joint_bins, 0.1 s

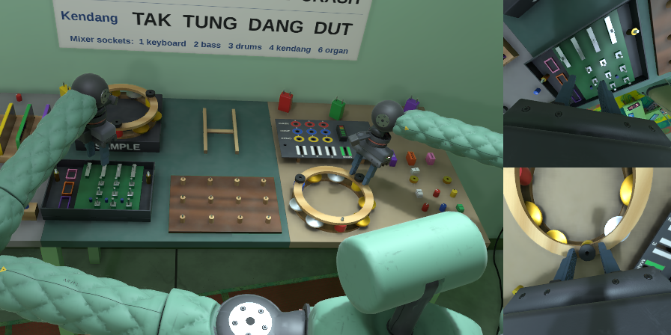R joints 100 31 -101 96 -71 79 108, 776 -31 50, -14 15 -98, 72 70 0, 42. L joints 92 88 -81 102 93 -101 -16, 619 692 129, 0 -1 -100, -52 -86 1, 42. Torso joints 515. Base. Camera -487 271 1166, 74 1 -67, 10 -99 10

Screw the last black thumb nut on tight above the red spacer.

128 128 128 128 128 128 128 96 126 131 130 122 127 129 132 97 128 128 128 128
